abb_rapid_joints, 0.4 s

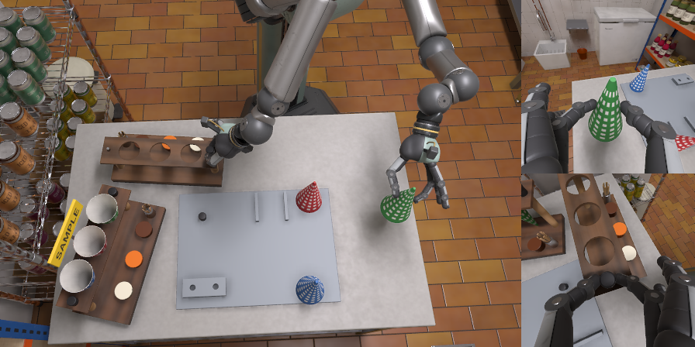R joints 141 -10 141 122 -4 40 13, 327 -520 175, -41 -39 -82, -70 72 0, 18, tips 0 -19 144, 23 77 145, 0 16 146, -23 78 145. L joints 62 -5 -30 78 -63 -53 158, 710 -166 262, 61 -58 -54, -69 -73 1, 32, tips 0 26 145, 23 -87 141, 0 -24 147, -23 -86 140. Torso joints 710. Base. Camera 849 -661 1255, -34 19 -92, 49 87 1
T_ROB_R: MoveAbsJ [141.2,-10.0,140.7,122.1,-3.9,40.1,12.6], vmax, fine, tool0;
T_ROB_R: g_MoveTo 17.6;
T_ROB_R: Set_thumb [0.0,-19.1,144.4];
T_ROB_R: Set_index [23.0,77.2,144.7];
T_ROB_R: Set_middle [0.0,16.2,145.9];
T_ROB_R: Set_ring [-23.0,77.5,145.0];
T_ROB_L: MoveAbsJ [61.8,-4.9,-30.2,78.0,-62.9,-53.3,157.6], vmax, fine, tool0;
T_ROB_L: g_MoveTo 31.9;
T_ROB_L: Set_thumb [0.0,26.1,145.2];
T_ROB_L: Set_index [23.0,-86.8,140.8];
T_ROB_L: Set_middle [0.0,-23.6,146.6];
T_ROB_L: Set_ring [-23.0,-86.5,140.2];
Set_torso [710.5];
Set_base [0.0,0.0,0.0];

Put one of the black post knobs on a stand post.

T_ROB_R: MoveAbsJ [139.4,-10.4,139.9,122.1,-1.9,38.9,14.1], vmax, fine, tool0;
T_ROB_R: g_MoveTo 2.9;
T_ROB_R: Set_thumb [0.0,-7.3,139.9];
T_ROB_R: Set_index [23.0,78.1,144.8];
T_ROB_R: Set_middle [0.0,-1.6,138.3];
T_ROB_R: Set_ring [-23.0,78.4,144.9];
T_ROB_L: MoveAbsJ [61.8,-4.9,-30.2,78.0,-62.8,-53.3,157.6], vmax, fine, tool0;
T_ROB_L: g_MoveTo 17.1;
T_ROB_L: Set_thumb [0.0,21.0,143.7];
T_ROB_L: Set_middle [0.0,-16.1,144.7];
T_ROB_L: Set_ring [-23.0,-87.2,140.3];
